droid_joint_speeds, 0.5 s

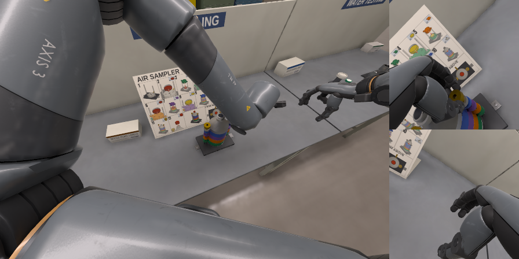R joints 82 108 -85 124 94 -41 14, 541 -342 238, 1 0 -100, 93 37 1, 65, tips 17 6 123, 27 88 125, 6 88 125, -13 41 67. L joints 128 24 -116 114 84 -65 137, 505 -66 171, 1 0 -100, -91 -42 -1, 16, tips 18 -31 123, 25 -65 124, 6 -62 123, -13 -40 62. Torso joints 721. Base. Camera 121 15 585, 57 12 -81, 20 -98 0

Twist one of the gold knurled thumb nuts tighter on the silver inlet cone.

[0.00, 0.00, 0.00, 0.00, 0.01, 0.00, -0.01, 0.32, 0.000, 0.000, 0.000, 0.000, 0.000, 0.000, 0.000, 0.000, 0.000, 0.000, 0.000, 0.000, 0.00, 0.27, -0.20, 0.23, -0.64, 0.53, -0.47, 1.00, 0.000, 0.000, 0.000, 0.000, 0.000, 0.000, 0.000, 0.000, 0.000, 0.000, -0.002, -0.007, 0.000, 0.000, 0.000, 0.000]
